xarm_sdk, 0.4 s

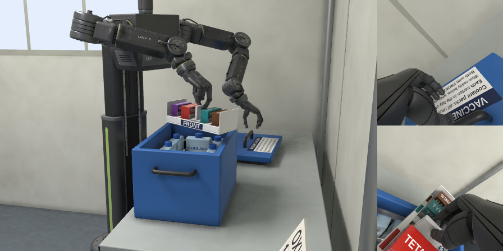R 552 -250 330, -1 -1 -100, 99 11 -1, 3, tips 14 33 103, 19 49 105, 4 47 104, -9 36 47, -18 35 43. L 414 301 140, 0 0 -100, -87 -50 0, 33, tips 12 -16 104, 18 -62 105, 3 -62 105, -10 -63 103, -23 -65 92. Base. Camera 1380 -1313 580, -62 75 -23, 77 64 0
right.set_servo_cartesian([552.3, -250.5, 330.4, -179.4, 0.2, 96.3])
right.set_gripper_position(30)
right.move_thumb(13.8, 32.6, 103.1)
right.move_index(18.9, 48.7, 105.2)
right.move_middle(4.1, 47.5, 103.9)
right.move_ring(-8.9, 36.2, 46.7)
right.move_little(-18.3, 34.8, 42.6)
left.set_servo_cartesian([414.0, 300.6, 139.9, -180.0, 0.0, -60.1])
left.set_gripper_position(353)
left.move_thumb(12.5, -16.3, 104.2)
left.move_index(17.7, -62.4, 105.2)
left.move_middle(3.5, -62.3, 105.1)
left.move_ring(-10.2, -62.9, 102.5)
left.move_little(-23.1, -64.5, 91.9)
base.move(0.0, 0.0, 0.0)

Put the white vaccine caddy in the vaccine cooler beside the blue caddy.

right.set_servo_cartesian([553.1, -249.1, 331.8, -179.3, 0.2, 96.3])
right.set_gripper_position(0)
right.move_thumb(13.8, 48.6, 96.1)
right.move_index(17.7, 39.2, 101.6)
right.move_middle(4.2, 39.2, 99.4)
right.move_ring(-9.1, 36.4, 46.3)
right.move_little(-17.9, 34.7, 42.7)
left.set_servo_cartesian([414.6, 301.6, 139.3, -180.0, 0.0, -60.1])
left.set_gripper_position(349)
left.move_thumb(12.7, -16.5, 104.4)
left.move_index(17.8, -62.5, 105.2)
left.move_middle(3.5, -62.2, 105.1)
left.move_ring(-10.2, -62.7, 102.5)
left.move_little(-23.0, -64.4, 91.9)
base.move(-58.8, 68.0, -6.7)
